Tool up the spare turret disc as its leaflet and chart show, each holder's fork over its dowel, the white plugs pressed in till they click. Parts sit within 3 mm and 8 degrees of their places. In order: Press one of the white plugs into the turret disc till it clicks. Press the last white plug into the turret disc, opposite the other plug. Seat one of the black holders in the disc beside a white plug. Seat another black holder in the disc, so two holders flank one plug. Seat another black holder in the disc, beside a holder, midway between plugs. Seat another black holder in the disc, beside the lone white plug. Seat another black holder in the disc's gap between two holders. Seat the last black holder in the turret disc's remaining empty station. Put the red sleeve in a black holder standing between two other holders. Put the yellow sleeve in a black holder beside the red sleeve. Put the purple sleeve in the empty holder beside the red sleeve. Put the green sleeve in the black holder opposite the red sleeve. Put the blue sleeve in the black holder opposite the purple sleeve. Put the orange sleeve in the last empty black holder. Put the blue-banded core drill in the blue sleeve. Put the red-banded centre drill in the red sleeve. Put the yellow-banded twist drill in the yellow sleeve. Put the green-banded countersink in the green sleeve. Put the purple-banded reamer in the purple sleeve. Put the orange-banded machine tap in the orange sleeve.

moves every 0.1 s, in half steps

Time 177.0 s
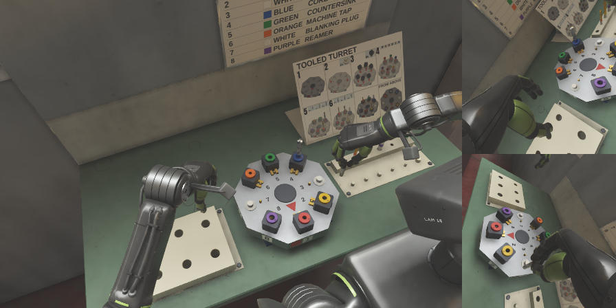C552 R555676378492600502402492517002t515537624i524553625m506554625r490540561l479539556e660639387 L466663352500600500483501401058t515490625i524417626m506417625r490460566l479460559e442645262

R420504427501468502500
R420504427499470503500
R422502428498474501500
R429502434500480500500e401486520
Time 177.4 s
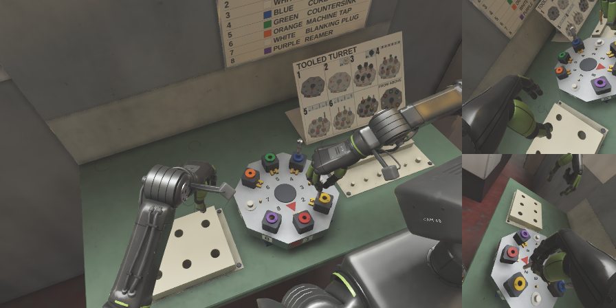C552 R537677362492600500400492496002t515537624i524554625m506554625r490540561l479539556e637637396 L466663352500600500483501401058t515490625i524417626m506417625r490460566l479460559e442645262

R440506442501486502500e414486509
R458516458e436502505
R479524474499498503500e461512503
R492524488e481514502
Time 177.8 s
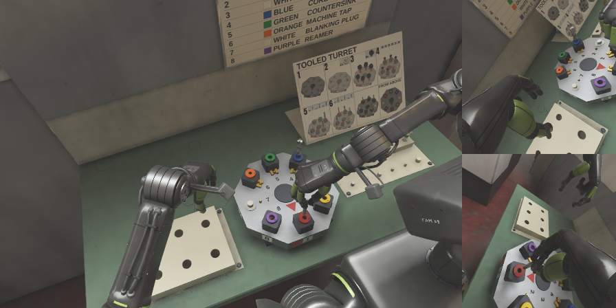C552 R528681354492600499401492491002t515537624i524554625m506554625r490540561l479539556e623636397 L466663352501600501483501401058t515490625i524417626m506417625r490460566l479460559e442645262

R500518496
R504508498
hold
hold
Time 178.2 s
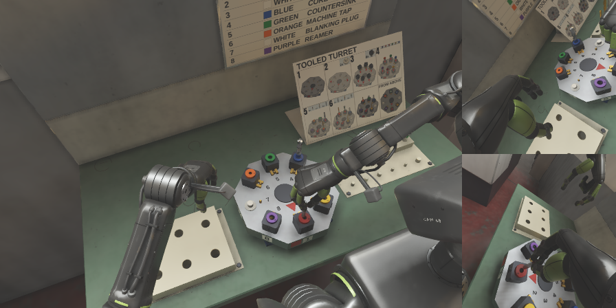C552 R528683354491600499401491491002t515537624i524554625m506554625r490540561l479539556e622638397 L466662352501600501483501401058t515490625i524417626m506417625r490460566l479460559e442645262

hold
hold
R504500500
R505500502
hold
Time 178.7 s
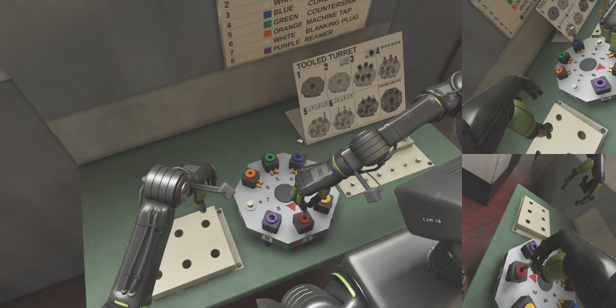C552 R528684354491600499401491491002t515537624i524554625m506554625r490540561l479539556e623638398 L466663352501600501483501401058t515490625i524417626m506417625r490460566l479460559e442645262

hold
hold
R505500497
R509502496
R507506497
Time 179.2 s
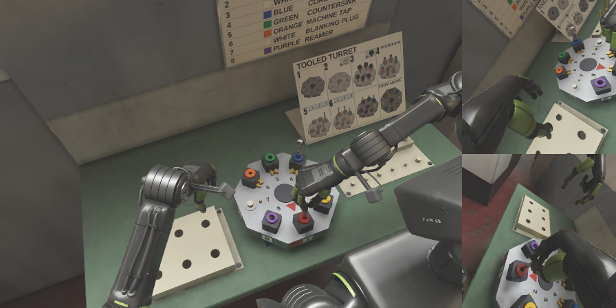C552 R529684354491600499401491491002t515537624i524554625m506554625r490540561l479539556e623639398 L466663352501600501483501401058t515490625i524417626m506417625r490460566l479460559e442645262

R505510497
R504512498
R502510499
R502508499
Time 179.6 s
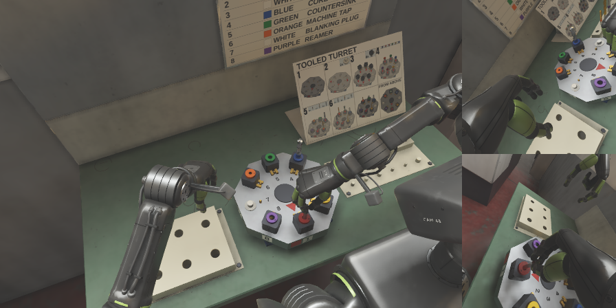C552 R529687354491600499401491491002t515537624i524554625m506554625r490540561l479539556e623640398 L466663352501600501483501401058t515490625i524417626m506417625r490460566l479460559e442645262

R504506498
R504502498
hold
hold
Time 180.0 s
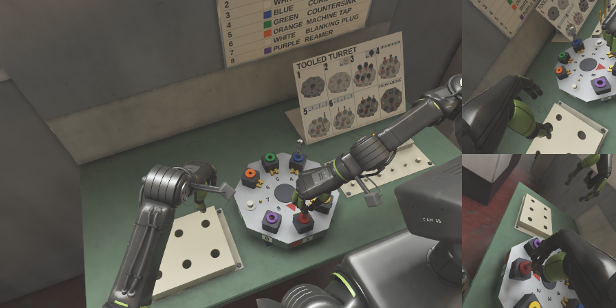C552 R529688354491600499401491491002t515537624i524554625m506554625r490540561l479539556e623641398 L466663352501600501483501401058t515490625i524417626m506417625r490460566l479460559e442645262

R502504499
R502512499
R501520497
R501524497
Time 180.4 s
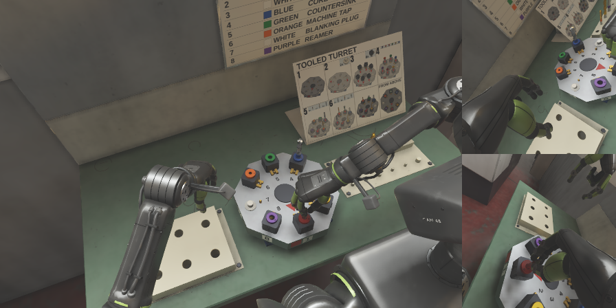C552 R529691354491600499401491491002t515537624i524554625m506554625r490540561l479539556e623643398 L466663352501600501483501401058t515490625i524417626m506417625r490460566l479460559e442645262

R502526499
R502522499
R503516496
R504510498
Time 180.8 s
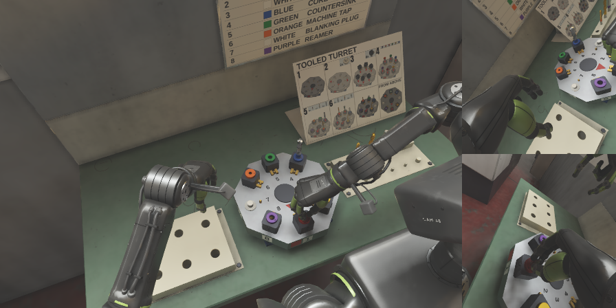C552 R529696354491600499401491491002t515537624i524553625m506554625r490540561l479539556e622647398 L466663352501600501483501401058t515490625i524417626m506417625r490460566l479460559e442645262

hold
R502498499
hold
hold
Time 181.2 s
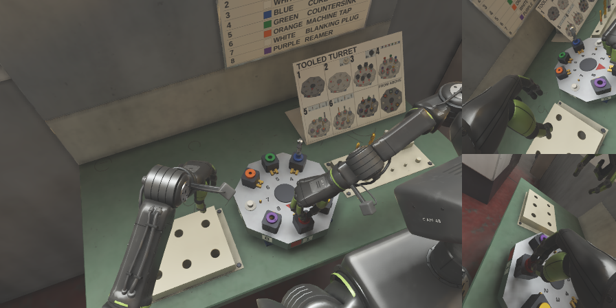C552 R529697354491600499401491491002t515537624i524553625m506554625r490540561l479539556e622647398 L466663352501600501483501401058t515490625i524417626m506417625r490460566l479460559e442645262

Rt500503499i499499500r500501499l500501499
Rt500501500i500499500m500499500l500500499
R504496498t500499500i500501500m500501500r500499500l500500501
Rt500497500i500503500m500503500r500499501l500499501
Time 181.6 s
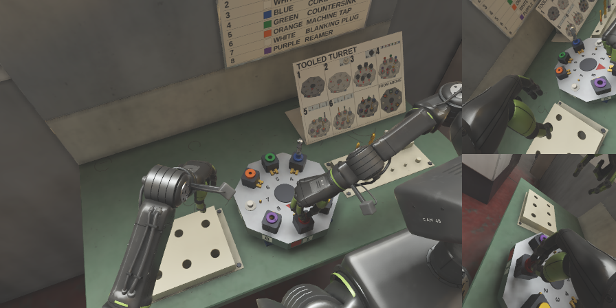C552 R529696354491600499401491491003t515537624i524554625m506555625r490540561l478540556e622647398 L466663352501600501483501401058t515490625i524417626m506417625r490460566l479460559e442645262

Rt500495500i500505500m500506500
R502496499t500489500i500513500m500513500r500500502l500500502
R502488499t500492500i500511500m500510500r500500502
R504476498i500507500r500500502l501500502
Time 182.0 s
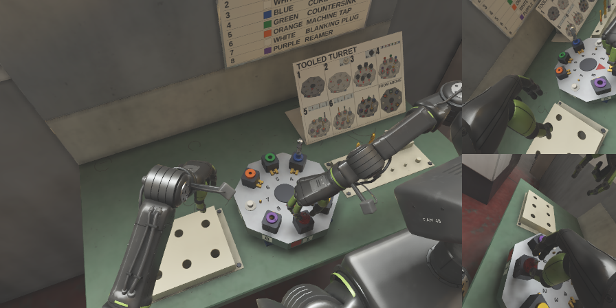C552 R529695354491600499401491491024t514527624i524566625m506567625r490540563l478539558e622646398 L466663352501600501483501401058t515490625i524417626m506417625r490460566l479460559e442645262

R504458500r500500502l501500502
R507446506r500500502
R520450519500504500500
R536462534500508500500
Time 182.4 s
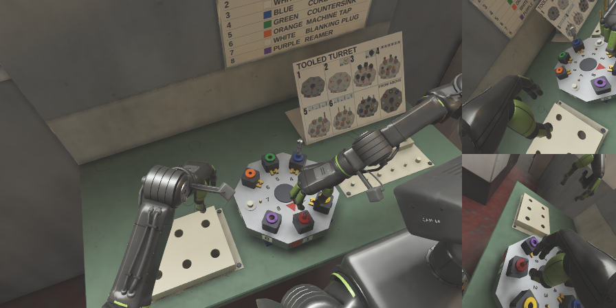C552 R531685357491600499401491493025t515527624i524567625m506567625r490540565l479539559e626640398 L466663352501600501483501401058t515490625i524417626m506417625r490460566l479460559e442645262

R554476554500518500500r500500501
R567488568500526500500
R571498573500532500500
R571502571499536498500e583502475
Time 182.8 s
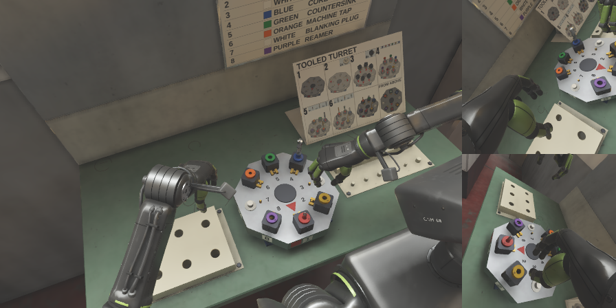C552 R545683373491600501401491514025t515527624i524567625m506567625r490540566l479539559e644640394 L467662352501600501483501401058t515490625i524417626m506417625r490460566l479460559e442645262

R571504571501536497500e579500470
R568502570502536499500
R569504572500536500500
R571504571500536500500
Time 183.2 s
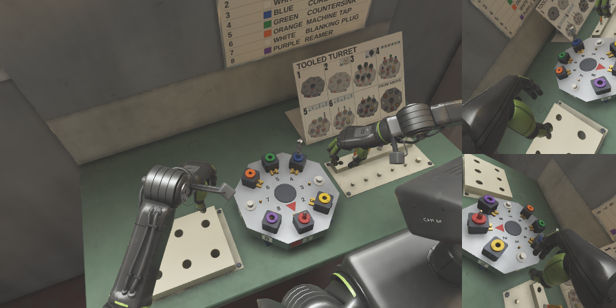C552 R560684389492600503409491541025t515527624i524567625m506567625r490540566l479539559e661642387 L466663352501600501483501401058t515490625i524417626m506417625r490460566l479460559e442645262

R571504573502536499500
R569502572502536499500
R569502572499536498500
R569502572500536500500
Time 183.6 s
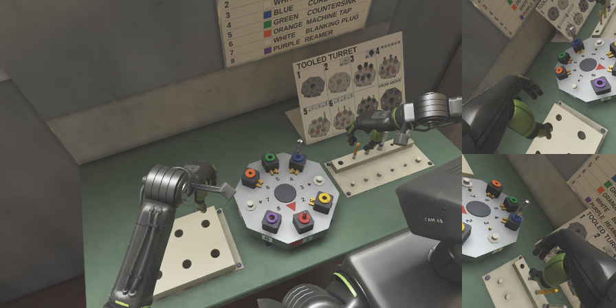C552 R575685405493600505424491564025t515527624i524567625m506567625r490540566l479539559e673645379 L466662352501600501483501401058t515490625i524417626m506417625r490460566l479460559e442645262

R569504572502536499500e535504471
R569508572502534499500e528504474
R561518564502526499500e521508479
R551530551500518500500e517514483
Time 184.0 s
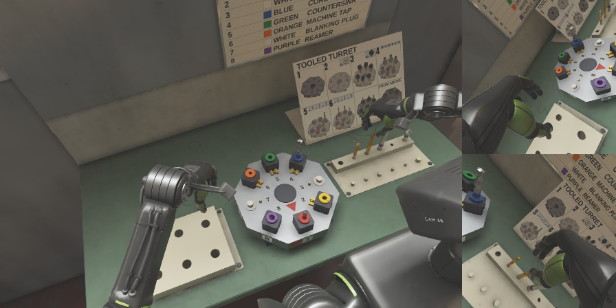C552 R589688420494600507440491580025t515527624i524567625m506567625r490540566l479539559e679646373 L467663352501600500483501401058t515490625i524417626m506417625r490460566l479460559e442645262

R532542531e510512489
R518552514502502499500
R506552504
R501550497
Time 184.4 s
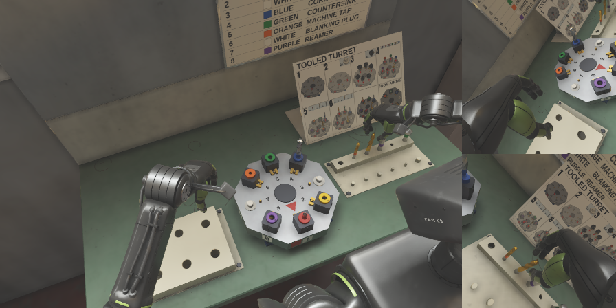C552 R593699424495600507442491581025t515527624i524567625m506567625r490540566l479539559e681649372 L467662352500600500483501401058t515490625i524417626m506417625r490460566l479460559e442645262

R500538496
R501522497
hold
hold
